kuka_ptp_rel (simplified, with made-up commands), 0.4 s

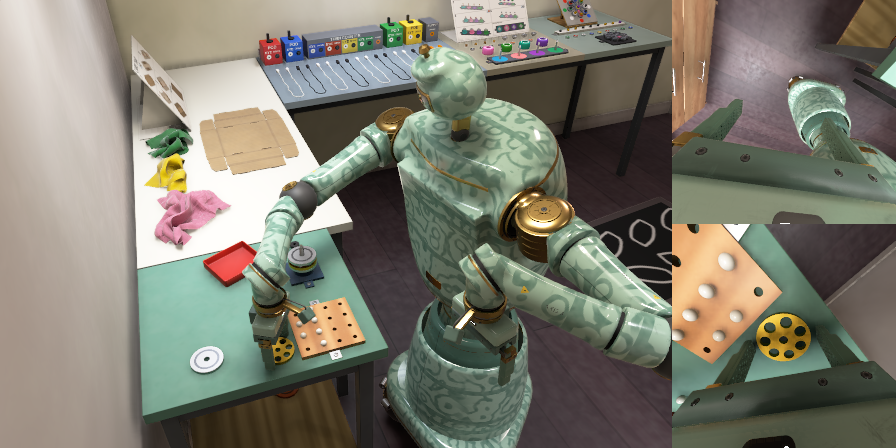R joints 86 1 -72 62 106 -119 -41, 588 6 16, 0 0 -100, 68 74 0, 85. L joints 87 84 -58 144 151 -128 107, 313 320 136, -9 0 -100, 0 -100 0, 110. Torso joints 213. Base. Camera 843 780 924, -38 -71 -59, -87 50 -4

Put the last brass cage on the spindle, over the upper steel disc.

R: PTP_REL {A1 -0.19, A2 0.08, A3 -0.23, A4 0.44, A5 -0.61, A6 0.32, A7 0.20}
R: GRIP(65.3)
